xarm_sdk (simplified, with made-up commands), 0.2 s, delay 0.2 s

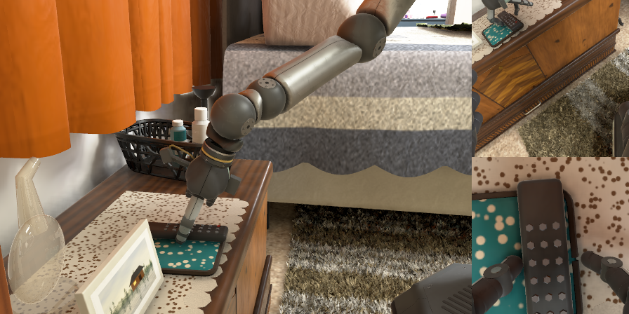R 680 -335 31, 26 -29 -92, -67 -74 5, 54, tips 0 -35 144, 23 102 130, 0 37 147, -23 102 130. L 363 62 184, 34 -77 -54, -92 -17 -35, 126, tips 0 76 145, 23 -74 147, 0 -74 147, -23 -74 147. Camera 1036 353 414, -54 -79 -31, -83 56 0
right.set_servo_cartesian([679.8, -334.6, 31.2, 177.1, -22.8, -40.7])
right.set_gripper_position(367)
right.move_thumb(0.0, -35.4, 144.4)
right.move_index(23.0, 101.7, 129.8)
right.move_middle(0.0, 36.7, 146.7)
right.move_ring(-23.0, 101.9, 129.7)
left.set_servo_cartesian([363.1, 62.2, 183.7, -147.6, -49.9, -105.7])
left.set_gripper_position(850)
left.move_thumb(0.0, 75.8, 144.9)
left.move_index(23.0, -74.1, 146.5)
left.move_middle(0.0, -74.1, 146.5)
left.move_ring(-23.0, -74.1, 146.5)

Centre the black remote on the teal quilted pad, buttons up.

right.set_servo_cartesian([680.0, -334.0, 29.1, 176.8, -22.7, -40.6])
right.set_gripper_position(175)
right.move_thumb(0.0, -27.6, 144.7)
right.move_index(23.0, 102.4, 129.2)
right.move_middle(0.0, 24.9, 146.6)
right.move_ring(-23.0, 102.5, 129.1)
left.set_servo_cartesian([363.5, 62.1, 183.5, -147.5, -49.9, -105.7])
